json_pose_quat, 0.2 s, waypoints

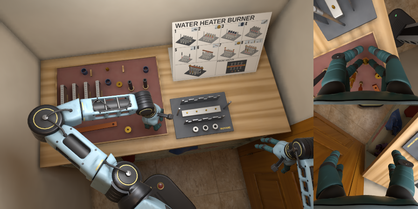R 547 -78 135, 0 0 -100, 0 100 0, 112, tips 19 -66 131, 19 66 131, -19 66 131, -19 -66 131. L 310 348 96, 11 -17 -98, -85 -52 0, 9, tips 19 13 131, 19 -13 131, -19 -15 132, -19 15 132. Base. Camera 150 175 1077, 21 22 -95, 73 -68 0
{"right": {"position": [0.547, -0.078, 0.135], "rotation": [0.001, 0.000, -1.000, 0.000], "gripper": 0.112, "thumb": [0.019, -0.066, 0.131], "index": [0.019, 0.066, 0.131], "middle": [-0.019, 0.066, 0.131], "ring": [-0.019, -0.066, 0.131]}, "left": {"position": [0.310, 0.348, 0.096], "rotation": [0.048, 0.867, -0.488, 0.091], "gripper": 0.009, "thumb": [0.019, 0.013, 0.131], "index": [0.019, -0.013, 0.131], "middle": [-0.019, -0.015, 0.132], "ring": [-0.019, 0.015, 0.132]}, "base": [0.000, 0.000, 0.000]}

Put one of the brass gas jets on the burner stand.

{"right": {"position": [0.547, -0.077, 0.135]}, "left": {"position": [0.339, 0.324, 0.144], "rotation": [0.069, 0.762, -0.639, 0.079], "middle": [-0.019, -0.011, 0.131], "ring": [-0.019, 0.011, 0.131]}}
